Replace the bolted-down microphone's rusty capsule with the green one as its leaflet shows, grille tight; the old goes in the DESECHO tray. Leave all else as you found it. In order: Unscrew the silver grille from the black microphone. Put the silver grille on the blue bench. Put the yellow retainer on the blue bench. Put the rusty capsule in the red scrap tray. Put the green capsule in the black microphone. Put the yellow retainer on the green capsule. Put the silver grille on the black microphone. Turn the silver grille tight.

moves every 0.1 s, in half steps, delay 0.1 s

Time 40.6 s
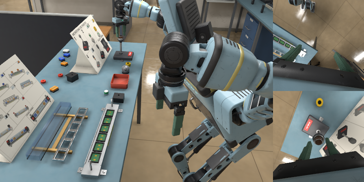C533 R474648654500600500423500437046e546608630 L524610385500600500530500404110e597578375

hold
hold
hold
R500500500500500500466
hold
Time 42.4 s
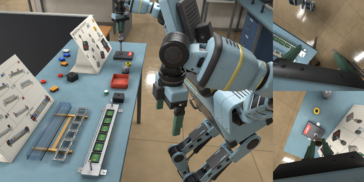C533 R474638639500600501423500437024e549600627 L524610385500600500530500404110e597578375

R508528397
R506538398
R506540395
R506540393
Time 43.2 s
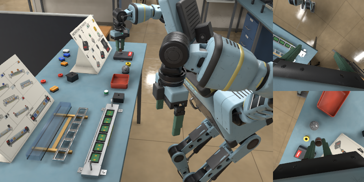C533 R477653595500600501423501437024e547598625 L524610385500600500530500404110e597578375

R506542393497500500500
R506540393
R506542393
R505544402
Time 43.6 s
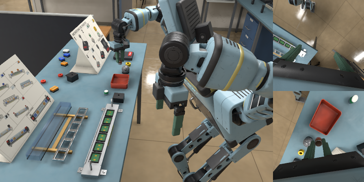C533 R478661572500600501422500437024e537593619 L524610385500600500530500404110e597578375

R503548418
R502546442497498500500
R502538467
R500524489
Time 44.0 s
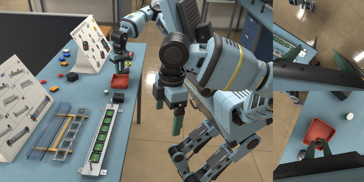C533 R478670559500600500423500437024e529590612 L524610385500600500530500404110e597578375

R500510497
hold
hold
hold
R499508501
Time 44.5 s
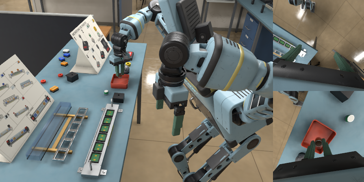C533 R478672559500600500423500437024e528591612 L524610385500600500530500404110e597578375

R499518501
R500532500
R500540500
R500540500
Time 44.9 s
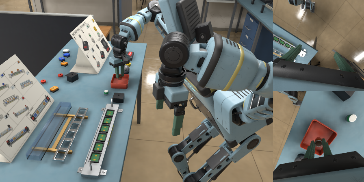C533 R478677559500600500423500436024e526592611 L524610385500600500530500404110e597578375

R500534500
R500522500
R500512500
hold
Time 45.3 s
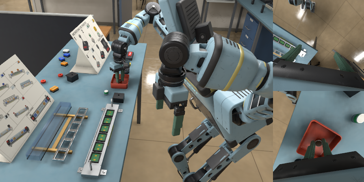C533 R478682559500600500423500437024e524594611 L524610385500600500530500404110e597578375

hold
hold
R500508500499500499518
hold
hold
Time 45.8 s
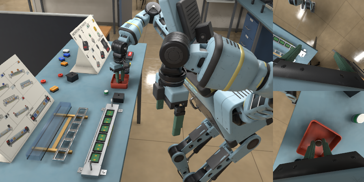C533 R478683559500600500423500437036e524594611 L524610385500600500530500404110e597578375

hold
R500492500
R500482500
R499466499
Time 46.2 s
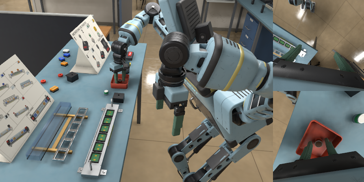C533 R478682559500600500423500437042e524594611 L524610385500600500530500404110e597578375

R497448497
R494444486
R485452467
R473472445501500499503
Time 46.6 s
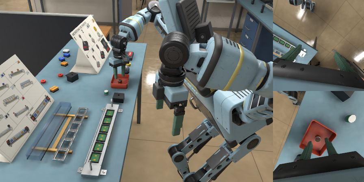C533 R477672557500600499423500437042e526590609 L524610385500600500530500404110e597578375

R464488423
R458500409e435504435
R457506408e427532446
R460516419499500501503e434544456
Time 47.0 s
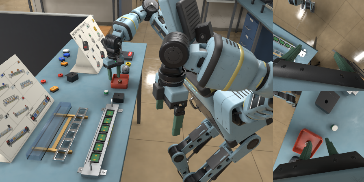C533 R469669541500600501423501437045e512590595 L524610385500600500530500405110e597578375

R469524438e446544466
R482530459e462542481
R492526483e477530494
R497520497e489518500
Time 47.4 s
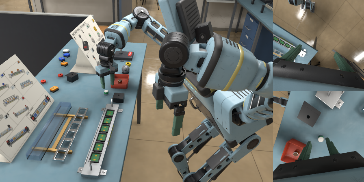C533 R462675529500600501423500437048e503598590 L524610385500600500530500404110e597578375

R500508500497500500500
hold
R500500500
hold
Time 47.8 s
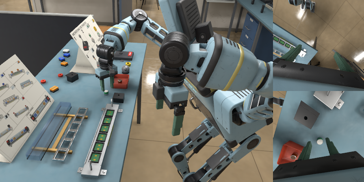C533 R462676529500600500423500437048e503599590 L524610385500600500530500404110e597578375

R497502503
R491508506
R490518507
R490528507
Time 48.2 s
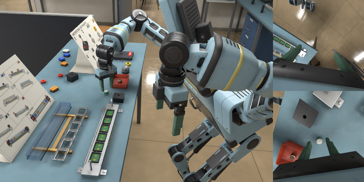C533 R461678530500600500423500437048e502600590 L524610385500600500530500404110e597578375

R491530506
R496524504
R499514501
hold
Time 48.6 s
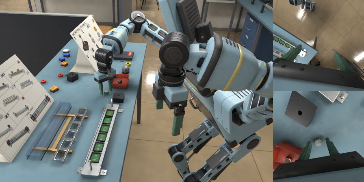C533 R460683531500600500423500437048e501602590 L524610385500600500530500404110e597578375

hold
R500500500500500500464
hold
hold
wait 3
